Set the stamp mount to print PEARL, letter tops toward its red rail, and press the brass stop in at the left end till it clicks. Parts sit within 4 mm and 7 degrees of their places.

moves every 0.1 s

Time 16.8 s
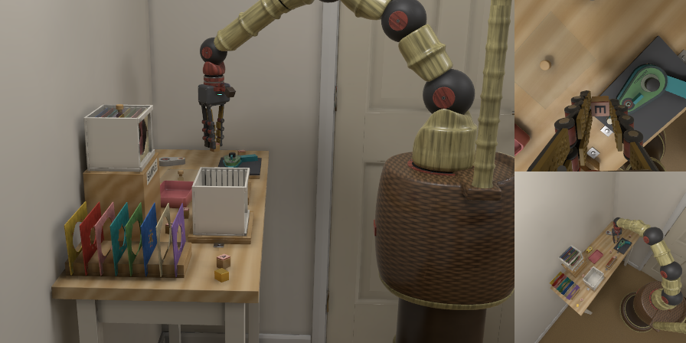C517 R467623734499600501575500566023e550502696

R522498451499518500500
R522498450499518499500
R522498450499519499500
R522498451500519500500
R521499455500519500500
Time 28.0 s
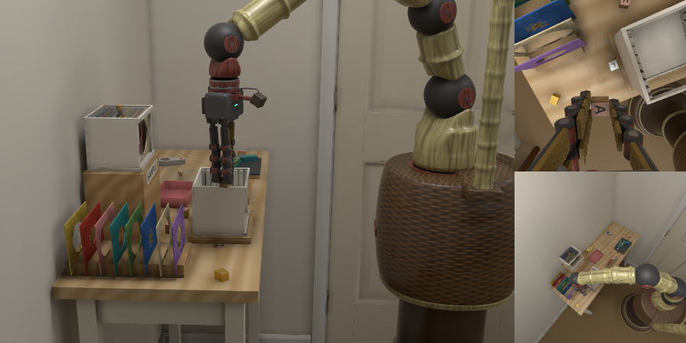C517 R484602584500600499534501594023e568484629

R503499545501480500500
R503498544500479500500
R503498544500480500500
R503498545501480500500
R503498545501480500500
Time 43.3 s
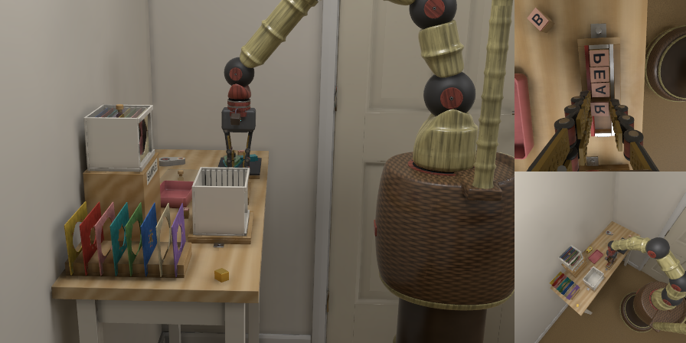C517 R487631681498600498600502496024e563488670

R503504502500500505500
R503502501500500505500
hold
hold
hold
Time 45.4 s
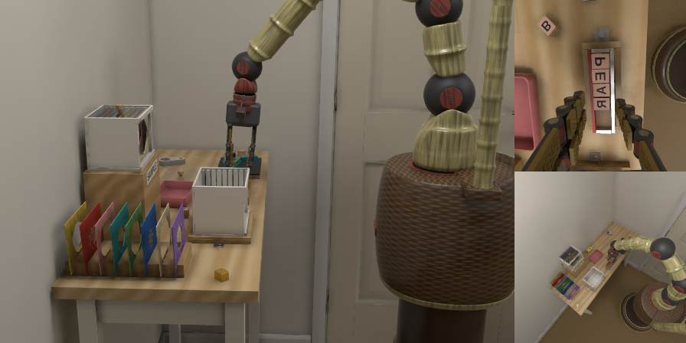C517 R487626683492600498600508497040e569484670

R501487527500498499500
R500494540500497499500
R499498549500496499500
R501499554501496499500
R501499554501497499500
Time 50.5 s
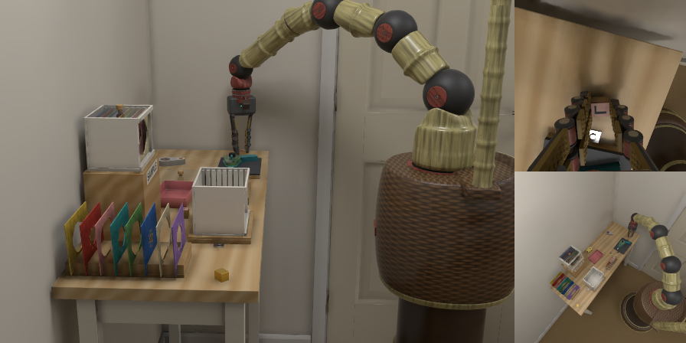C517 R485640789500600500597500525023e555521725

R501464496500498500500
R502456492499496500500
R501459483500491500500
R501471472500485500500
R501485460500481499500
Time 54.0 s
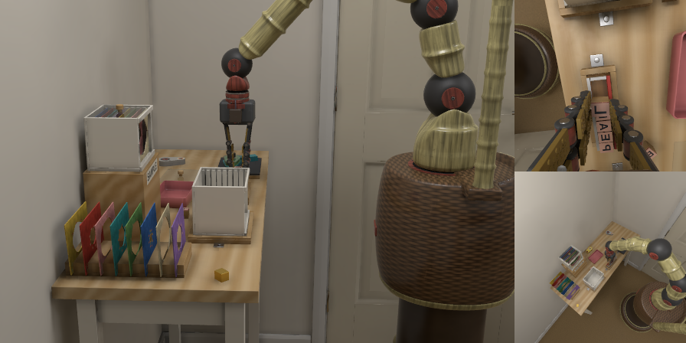C517 R487624675500600500400501507023e565485666

hold
hold
hold
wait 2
R501499502
hold
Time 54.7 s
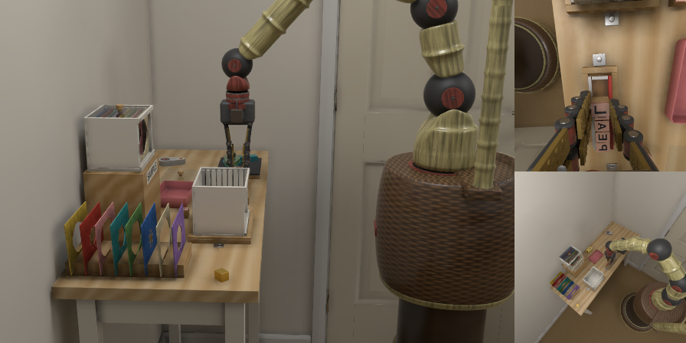C517 R487624675500600500400500504023e565485666

hold
hold
R502503501500499504500
R503508501500499507500
R504511501500500506500
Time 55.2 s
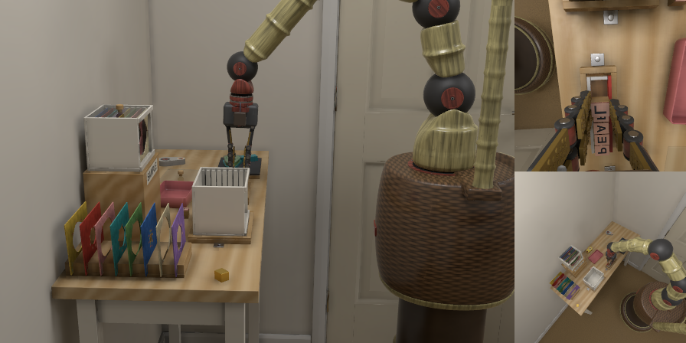C517 R488627676495600500400495503023e567484667

R502510501
R500509501
R500508501
R500506502500500499500
R501504503500500497500
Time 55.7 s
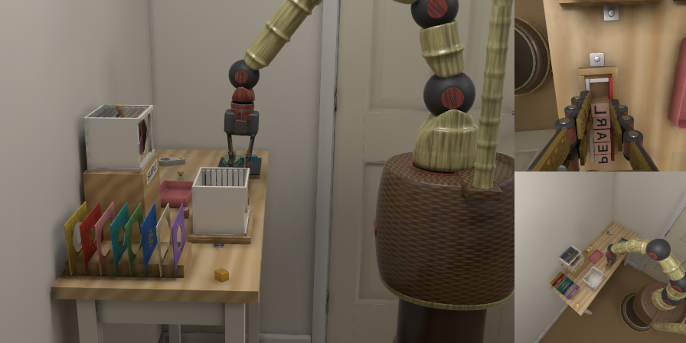C517 R487632676495600500400495504023e564487667

R500503503500500496500
R500502502500500495500
hold
hold
hold
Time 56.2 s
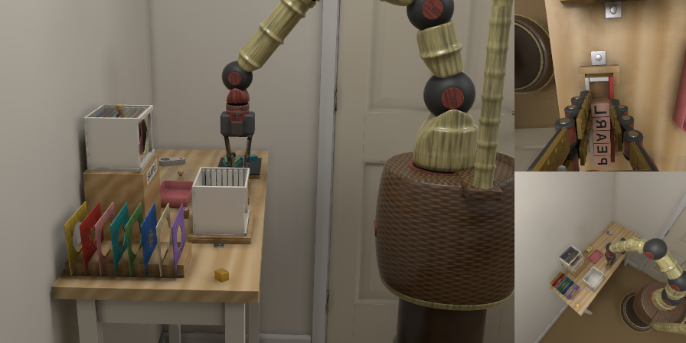C517 R487633677500600500400500504023e561489667

R501500500500500500517
hold
hold
hold
R502500501
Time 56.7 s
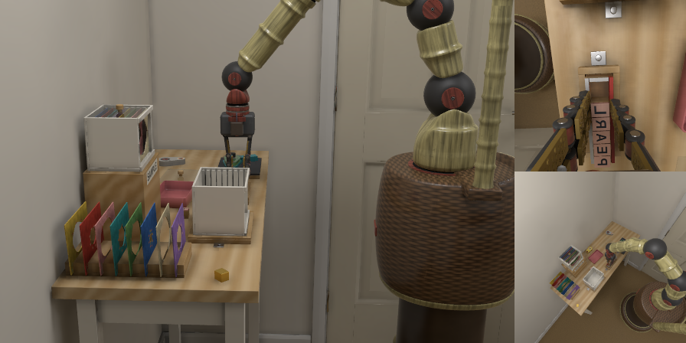C517 R487633676500600500400500504029e561489667

hold
hold
hold
R501498500
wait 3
R501490501
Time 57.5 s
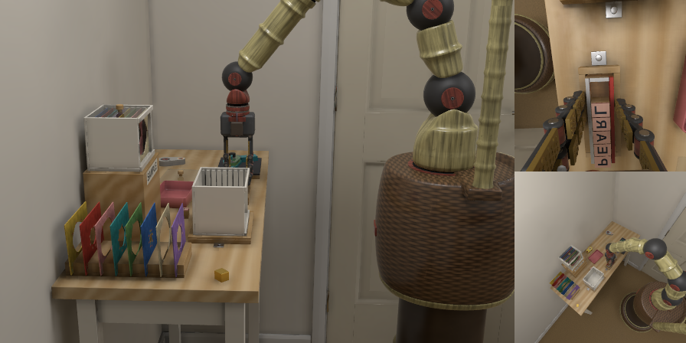C517 R487633676500600500400500504040e561489667

R501480501
R501465501
R501454500
R501449499
R501452496499501500500
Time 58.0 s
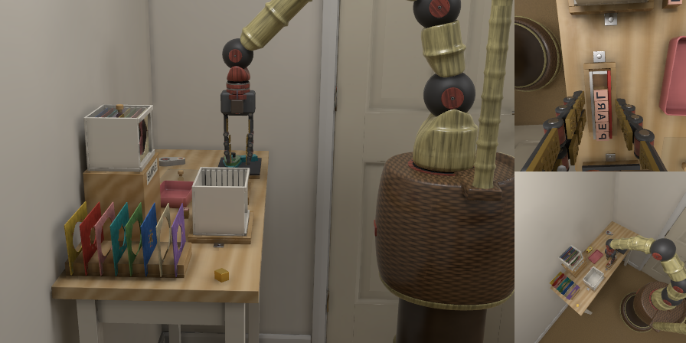C517 R487615676500600500400500504040e570481666

R500466488499503500500
R499480477500505500500
R499493462500507499500
R498497451500508499500
R499499444500509500500
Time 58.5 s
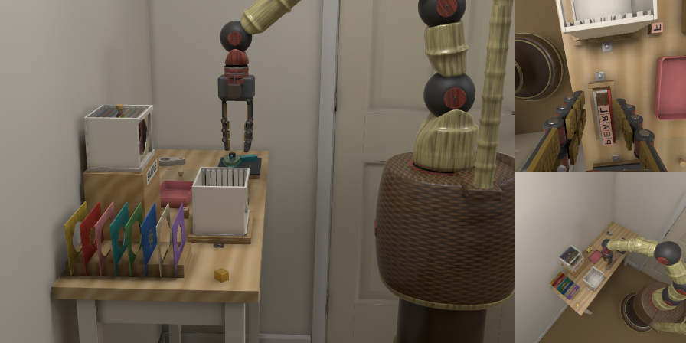C517 R486606661500600500401500513040e574478660

R499498442500510500500
R500498442500510500500
R498499443499510500500
R498499443499510501500
R498499443499510501500
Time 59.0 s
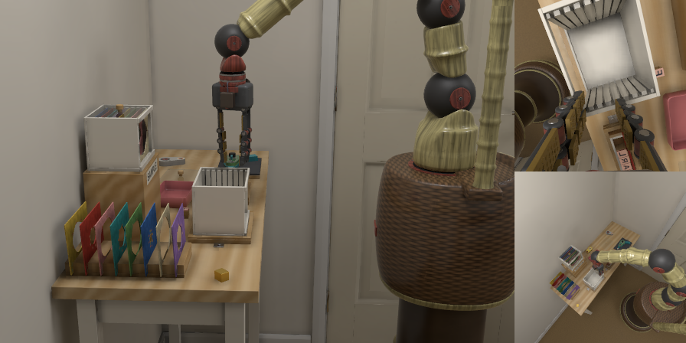C517 R485606631500600501405500531040e572479648

R499498442499510500500
R499499442499510500500
R498498442499510500500
R498499443499510500500
R498498443499510500500
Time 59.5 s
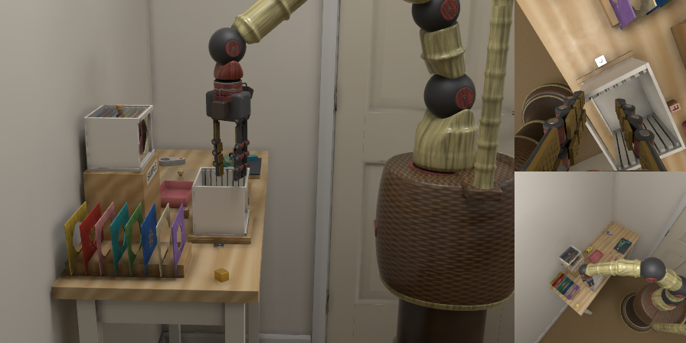C517 R485606600501600501412500548040e569483635

R498498443499510501500
R499498443499510501500
R499500444499510500500
R498506447499510500500
R498514451499509501500
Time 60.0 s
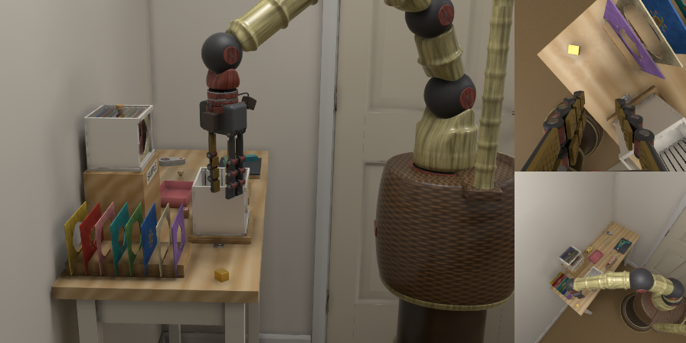C517 R484607570500600501422500563040e564491620

R499528458499509501500
R500537465499510501500
R500543473499510500500
R500541479499508500500
R500531487499506501500
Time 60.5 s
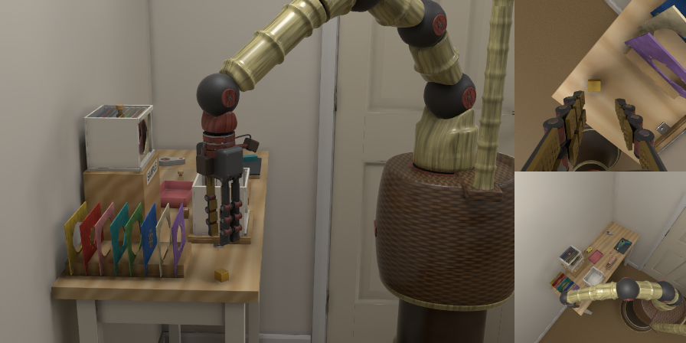C517 R483626551501600501434500575040e557505607

R501518493499504501500
R501506498
hold
hold
hold
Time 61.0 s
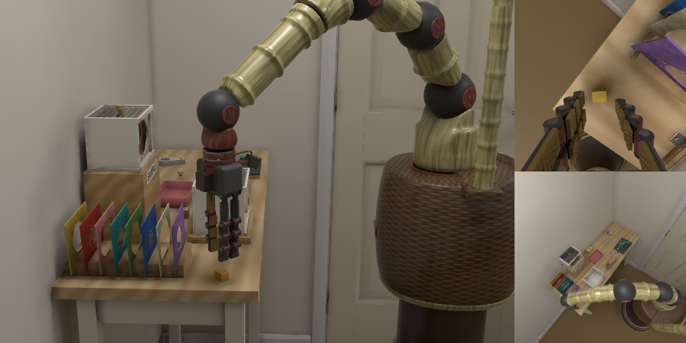C517 R483631549500600500437500577040e556508605

R501503501499499500500
R502507500499498500500
R502515501500498500500
R501519500
R501520501
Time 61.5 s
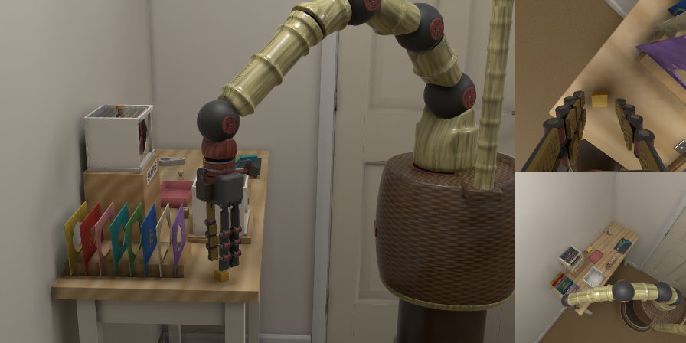C517 R483637549500600500435500576040e554511604

R501514501500500501477
R502507501
R502503501499500500500
R502501501
hold
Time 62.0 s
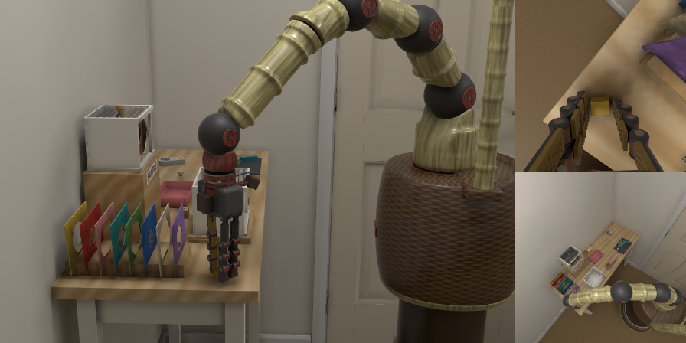C517 R483642549500600500435500576033e553514604

hold
R501498501
hold
R501498501500500500493
R501498501500500500504
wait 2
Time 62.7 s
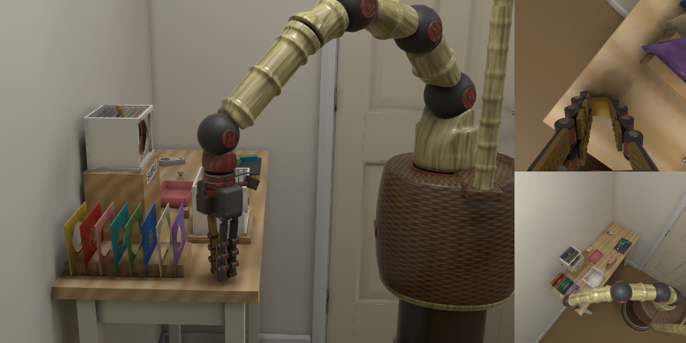C517 R483643549500600500435501576023e553514603

R501490501
R501480501
R501464501
R501452501
R501443501
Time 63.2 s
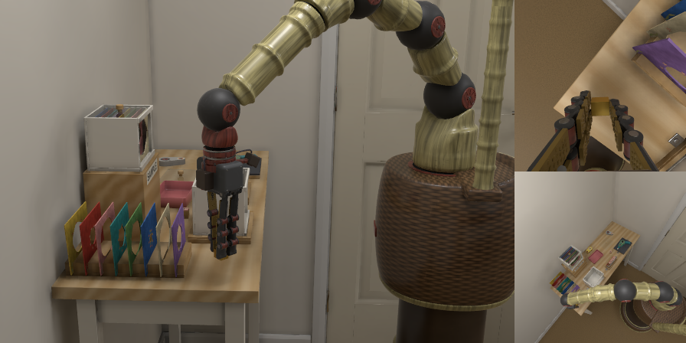C517 R483627549500600499435500576023e556507606

R501442501
R501445501
R501449503
R502461511500498500500
R502474521500496500500
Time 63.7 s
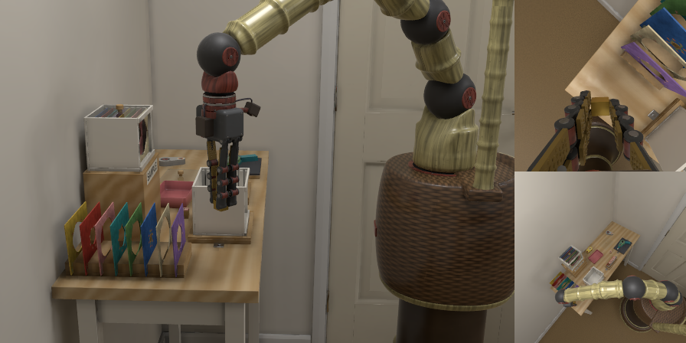C517 R483604552500600499433500575023e562496611

R503487535500493500500
R502495546500492500500
R503498554501491500500
R504498557501490499500
R504498557501490500500
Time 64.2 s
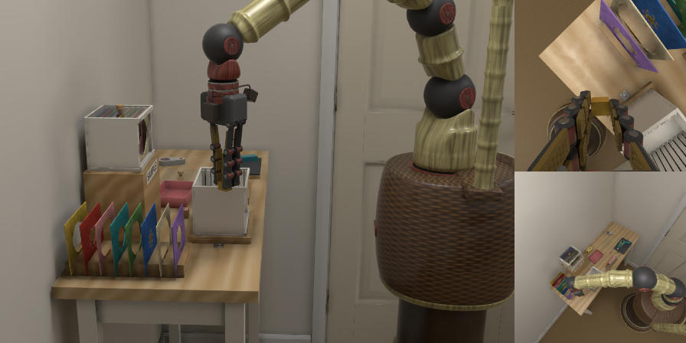C517 R484602577500600499422501563023e566487624

R504498558501490500500
R504498558501490500500
R503497558500491500500
R503498558500491500500
R504498558501490500500
